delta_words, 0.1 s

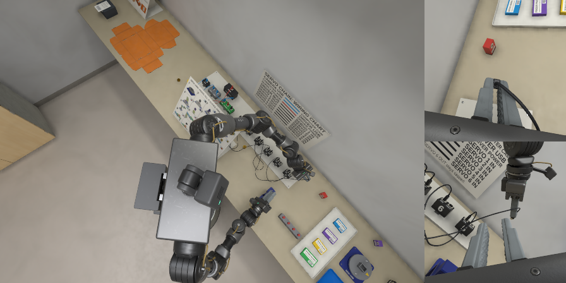R 440 1315 132, 73 0 68, 36 -85 -38, 20. L 669 1315 222, 63 69 -36, -72 34 -60, 8. Base. Camera 2284, 6 94 32, 100 -6 0

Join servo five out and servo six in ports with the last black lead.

R right 1 near 5 tipaway 0 L right 8 down 3 away 4 tipnear 2 ccw 10 tipleft 3 close 8 B500500500
